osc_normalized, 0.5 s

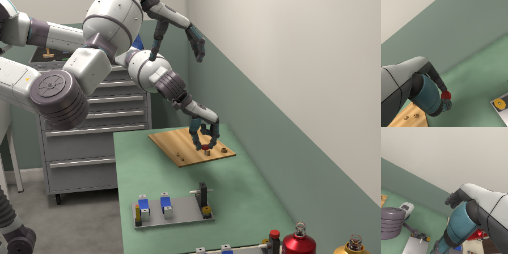R 701 -123 522, 0 0 -100, 100 0 0, 119, tips 21 -14 152, 30 130 154, 6 130 155. L 798 10 163, 0 1 -100, -99 -15 0, 9, tips 22 -36 153, 24 -77 155, 9 -55 79. Camera 699 -1644 892, 3 93 -37, 100 -3 -2

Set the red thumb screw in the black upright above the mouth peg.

[0.000, -0.001, 0.000, 0.000, 0.000, 0.000, -1.00, 0.000, 0.000, 0.000, 0.000, 0.000, 0.000, 0.000, 0.000, 0.000, -0.082, -0.711, 0.030, 0.000, -0.013, -0.013, 1.00, 0.000, 0.000, 0.000, 0.000, 0.000, 0.000, 0.000, 0.000, 0.000]
